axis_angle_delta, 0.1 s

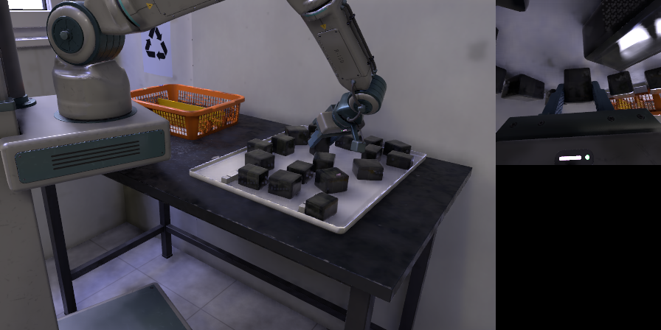R 579 -162 43, 17 68 -71, -97 24 -1, 45. Base. Camera -158 -853 379, 54 75 -38, 82 -58 3

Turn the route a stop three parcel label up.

position: 0.1 0.3 0.1; rotation: -0.96 0.28 0.00 12.5; gripper: 5.5
